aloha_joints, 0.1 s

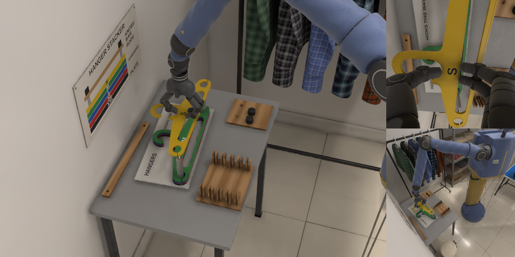R joints 1 109 -73 88 -17 20 -34, 204 -995 954, 0 0 -100, -54 84 0, 35, tips 0 -30 159, 15 28 160, -15 28 160. Torso joints 926. Base. Camera 1211 302 2504, -45 -55 -71, -75 66 -3
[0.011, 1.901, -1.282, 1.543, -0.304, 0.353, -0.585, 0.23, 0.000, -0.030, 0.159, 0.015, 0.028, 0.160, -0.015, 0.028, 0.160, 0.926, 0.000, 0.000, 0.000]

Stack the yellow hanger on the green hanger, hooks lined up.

[0.000, 1.893, -1.273, 1.537, -0.302, 0.351, -0.627, 0.13, 0.000, -0.023, 0.156, 0.015, 0.023, 0.159, -0.015, 0.022, 0.158, 0.926, 0.000, 0.000, 0.000]
